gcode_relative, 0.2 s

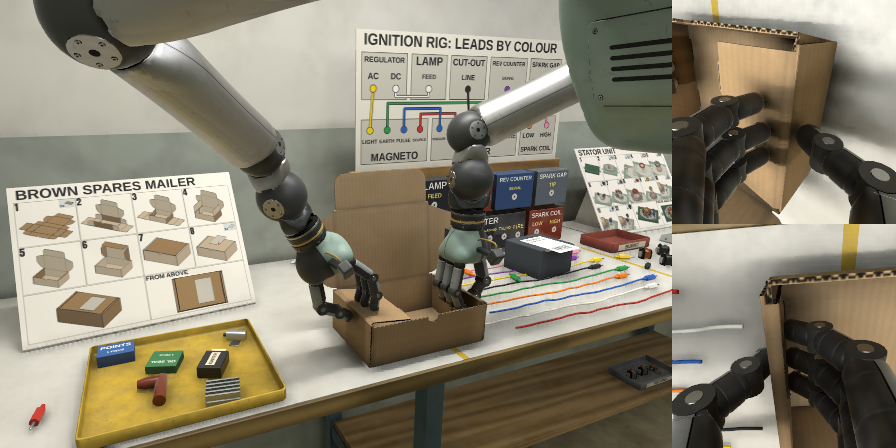R 453 -37 54, 0 0 -100, 0 100 0, 4, tips 0 -14 145, 23 7 146, 0 7 146, -23 7 146. L 463 182 83, 1 -52 -86, 0 86 -52, 18, tips 0 18 145, 23 -24 148, 0 -18 146, -23 -18 147. Base. Camera -200 496 416, 89 -38 -25, -39 -92 -1

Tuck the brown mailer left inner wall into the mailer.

T1 G91 G1 X0.0 Y-0.3 Z0.0 A0.0 B0.0 C0.0 S0.0
T2 G91 G1 X0.5 Y-0.3 Z-0.3 A0.4 B0.0 C0.0 S20.4
T2 M100 (index) 0.0 2.4 -1.4
T2 M100 (middle) 0.0 -1.0 0.6
